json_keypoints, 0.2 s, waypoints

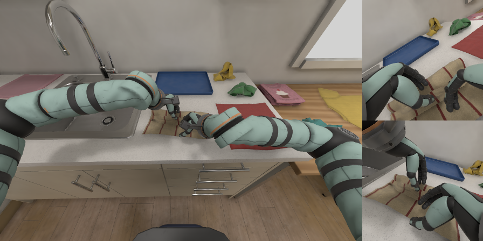R 461 -4 952, 5 54 -84, 99 -10 -1, 30, tips 13 18 105, 18 61 106, 3 61 106. L 526 19 969, -4 -34 -94, -99 11 0, 20, tips 13 -23 104, 18 -56 106, 3 -56 105. Base. Head 0 35. Camera 191 0 1293, 68 0 -73, 0 -100 0
{"right": {"points": [455.1, -68.9, 1052.6, 436.6, -1.1, 952.2, 486.0, -6.2, 951.9], "thumb": [12.6, 18.3, 104.6], "index": [17.8, 60.6, 105.5], "middle": [3.4, 60.6, 105.7]}, "left": {"points": [530.8, 60.3, 1081.4, 506.2, 21.1, 968.8, 546.5, 16.8, 968.8], "thumb": [12.8, -22.6, 104.4], "index": [17.8, -55.8, 105.5], "middle": [3.5, -55.5, 105.0]}, "base": [0.0, 0.0, 0.000], "head": [0.000, 0.611]}

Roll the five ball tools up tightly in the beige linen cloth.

{"right": {"points": [450.7, -63.7, 1044.8, 432.8, 6.1, 945.6, 482.4, 1.1, 945.7], "thumb": [12.8, 18.0, 104.7], "index": [17.8, 59.8, 105.5], "middle": [3.4, 59.9, 105.7]}, "left": {"points": [530.8, 60.3, 1081.3, 506.0, 21.2, 968.7, 546.6, 16.9, 968.7], "thumb": [12.9, -22.0, 104.4], "index": [17.8, -56.2, 106.2], "middle": [3.5, -55.4, 105.0]}, "base": [-0.1, -0.1, 0.000]}
